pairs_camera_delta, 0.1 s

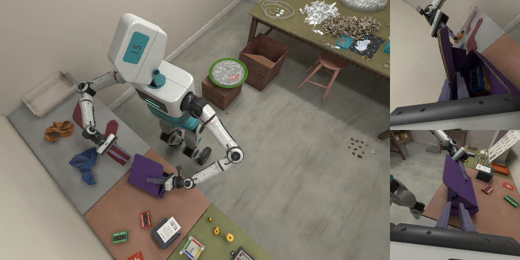R -416 172 1185, 69 61 38, -51 79 -34, 25. L -274 295 1160, -94 -1 33, 32 -22 92, 11. Base. Camera 1280, -7 -43 -90

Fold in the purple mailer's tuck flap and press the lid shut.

R: position x=+3 y=-17 z=-45 rotation rx=-0.1 ry=+4.5 rz=+7.3 grip=-25 | L: position x=+0 y=+0 z=+1 rotation rx=-0.5 ry=-0.3 rz=-0.4 grip=-11 | base forward=+0 left=+0 turn_left=+0.0
